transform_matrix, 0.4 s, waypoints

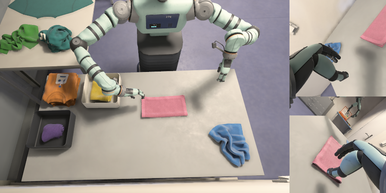R 518 -158 848, 1 27 -96, 4 96 27, 39, tips 12 14 105, 18 65 106, 4 66 106. L 463 287 972, -9 1 -100, -99 13 9, 39, tips 12 -14 104, 18 -66 105, 3 -65 105. Base. Camera 961 -99 1797, -42 -2 -91, 2 100 -3
right matrix: -0.999 0.041 0.011 0.518 0.043 0.962 0.268 -0.158 0.001 0.268 -0.963 0.848; gripper: 0.039; thumb: 0.012 0.014 0.105; index: 0.018 0.065 0.106; middle: 0.004 0.066 0.106
left matrix: -0.130 -0.987 -0.091 0.463 -0.992 0.130 0.010 0.287 0.002 0.092 -0.996 0.972; gripper: 0.039; thumb: 0.012 -0.014 0.104; index: 0.018 -0.066 0.105; middle: 0.003 -0.065 0.105
base: 0.000 0.000 0.000

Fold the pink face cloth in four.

right matrix: -0.999 0.043 0.007 0.521 0.043 0.963 0.267 -0.157 0.005 0.267 -0.964 0.847; gripper: 0.040; middle: 0.004 0.065 0.106
left matrix: -0.130 -0.987 -0.095 0.467 -0.992 0.130 0.009 0.288 0.004 0.095 -0.995 0.970; index: 0.018 -0.065 0.105
base: 0.034 0.015 0.000
